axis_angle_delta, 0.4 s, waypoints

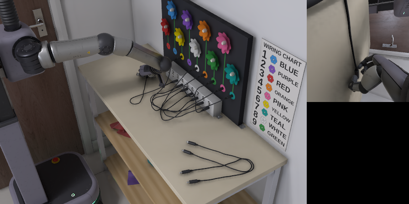R 571 -129 1, 38 51 -77, -77 64 5, 13, tips 13 21 90, 14 57 91, 6 37 62, -8 34 55. Base. Camera -101 -1474 1013, 36 70 -62, 87 -50 -6

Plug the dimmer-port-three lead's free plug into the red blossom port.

position: 0.0 0.1 -0.2; rotation: 0.66 0.75 0.01 0.6; gripper: 0.4; thumb: 0.1 0.5 0.1; index: 0.0 -0.9 0.0; middle: 0.0 0.0 -0.1; ring: 0.0 0.0 0.0
